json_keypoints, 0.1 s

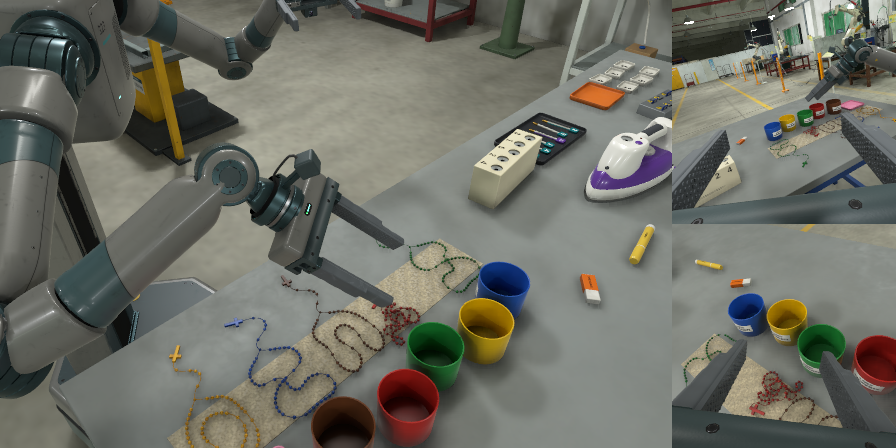R 555 -564 154, 78 -13 -62, -37 -89 -28, 84. L 559 58 304, 17 -98 -7, -98 -17 -7, 128. Camera 407 -1071 660, 11 77 -63, 99 -15 -1
{"right": {"points": [461.4, -547.9, 228.0, 573.8, -517.7, 168.4, 535.5, -609.7, 139.8]}, "left": {"points": [538.9, 175.9, 312.6, 486.6, 45.7, 298.8, 632.2, 70.2, 309.1]}}

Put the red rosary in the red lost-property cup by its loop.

{"right": {"points": [486.8, -540.1, 210.9, 592.0, -523.8, 135.0, 538.2, -609.5, 112.8]}, "left": {"points": [538.9, 176.0, 312.4, 486.5, 45.8, 298.7, 632.1, 70.3, 309.1]}}
